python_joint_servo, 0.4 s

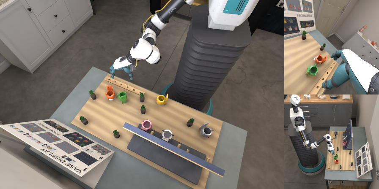R joints 4 40 111 3 -110 91, 375 -500 191, 8 0 -100, 1 -100 0, 86, tips 15 -4 124, 24 98 126, 6 97 125, -10 40 66, -22 39 59. Torso joints 443. Base. Camera 877 -289 914, -49 -10 -86, -19 98 -1
arm.servo_j([0.074, 0.693, 1.944, 0.046, -1.928, 1.584])
arm.gripper.move(0.086)
arm.move_thumb(0.015, -0.004, 0.124)
arm.move_index(0.024, 0.098, 0.126)
arm.move_middle(0.006, 0.097, 0.125)
arm.move_ring(-0.010, 0.040, 0.066)
arm.move_little(-0.022, 0.039, 0.059)
torso.move(0.443)
base.move(0.000, 0.000, 0.000)

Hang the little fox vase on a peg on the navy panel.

arm.servo_j([0.073, 0.694, 1.943, 0.046, -1.927, 1.584])
arm.gripper.move(0.087)
arm.move_thumb(0.015, -0.005, 0.124)
base.move(-0.002, -0.003, -0.020)
